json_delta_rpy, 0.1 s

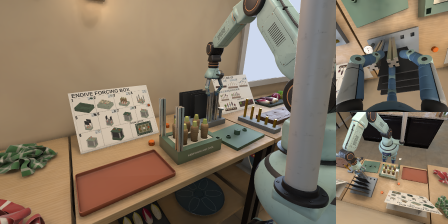R 506 -160 219, -1 0 -100, 71 70 0, 40, tips 0 -28 147, 24 14 147, -24 14 147. Base. Camera -180 585 449, 80 -50 -34, -54 -84 0

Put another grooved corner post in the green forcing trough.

{"arm": {"position": {"x": 0.2, "y": -0.1, "z": -1.3}}}
